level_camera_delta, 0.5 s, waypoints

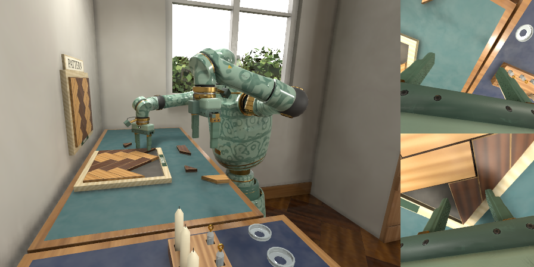R -281 332 1089, 0 100 0, -87 0 49, 63. L 16 165 641, 1 100 0, 44 0 -90, 110. Base. Camera 378, 1 23 97, 100 -3 0

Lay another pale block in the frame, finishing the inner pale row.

R490465559500509500500 L500500500 B500500500
